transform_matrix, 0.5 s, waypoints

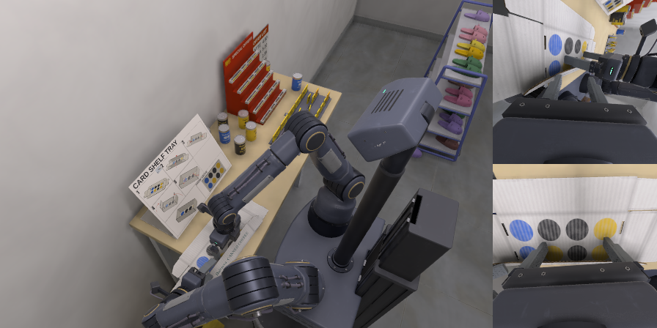R 327 153 840, 1 0 -100, -3 -100 0, 110. L 311 275 896, -2 -87 -50, 0 -50 87, 50. Base. Camera 36 517 1851, 31 -54 -79, -88 -48 -2
right matrix: 1.000 -0.028 0.007 0.327 -0.028 -1.000 0.000 0.153 0.007 0.000 -1.000 0.840; gripper: 0.110
left matrix: 1.000 0.001 -0.019 0.311 -0.015 -0.497 -0.867 0.275 -0.010 0.868 -0.497 0.896; gripper: 0.050
base: 0.000 0.000 0.000

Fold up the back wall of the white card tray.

right matrix: 1.000 -0.010 -0.001 0.324 -0.010 -1.000 -0.019 0.150 -0.001 0.019 -1.000 0.829
left matrix: 1.000 -0.006 -0.007 0.411 -0.009 -0.501 -0.865 0.294 0.001 0.865 -0.501 0.887; gripper: 0.051
